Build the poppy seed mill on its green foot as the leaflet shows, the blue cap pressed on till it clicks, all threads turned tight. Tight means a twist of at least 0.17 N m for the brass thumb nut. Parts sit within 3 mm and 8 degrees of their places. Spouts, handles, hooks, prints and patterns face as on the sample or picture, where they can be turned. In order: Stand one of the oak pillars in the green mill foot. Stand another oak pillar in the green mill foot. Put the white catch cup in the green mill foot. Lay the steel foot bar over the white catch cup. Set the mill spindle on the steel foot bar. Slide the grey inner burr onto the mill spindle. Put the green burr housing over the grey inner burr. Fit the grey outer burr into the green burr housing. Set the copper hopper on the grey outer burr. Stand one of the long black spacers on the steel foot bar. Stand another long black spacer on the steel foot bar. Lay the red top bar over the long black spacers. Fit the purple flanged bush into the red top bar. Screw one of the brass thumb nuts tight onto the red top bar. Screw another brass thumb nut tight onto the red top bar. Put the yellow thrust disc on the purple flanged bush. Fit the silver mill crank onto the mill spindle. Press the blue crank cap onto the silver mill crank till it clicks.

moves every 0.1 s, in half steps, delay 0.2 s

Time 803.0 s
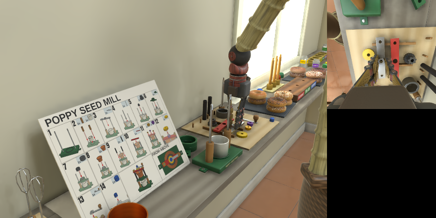C521 R569625541500600501421499561020e606476483

hold
hold
R502496498500500500514
hold
hold
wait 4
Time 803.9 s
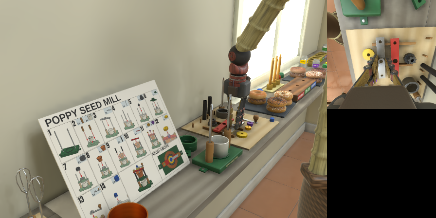C521 R569625541500600501421500561029e606476483

hold
R500494498
R500490498
R502482498
R502472498
R502464498
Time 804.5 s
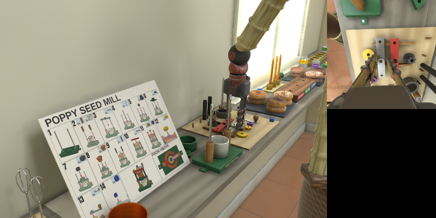C521 R569624541500600501421500561034e606475482

R500464500
R500472500
hold
R502494498
hold
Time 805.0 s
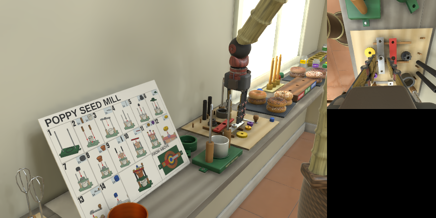C521 R569617541500600501421499561034e608472479

hold
R504494500
R508494504
R511494511500500502500
R515498513
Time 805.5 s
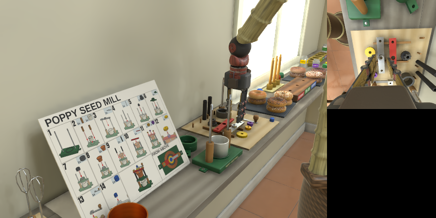C521 R569617542500600501421500561034e608472479

R511498509
hold
hold
hold
hold
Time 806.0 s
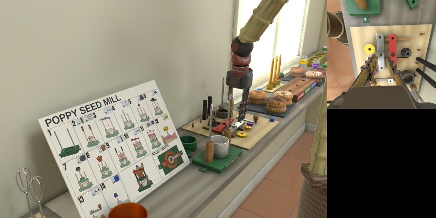C521 R571617544500600501421499561034e609472481

R504506498
R504514496
R504528496498500500500
R502534498
R502534498
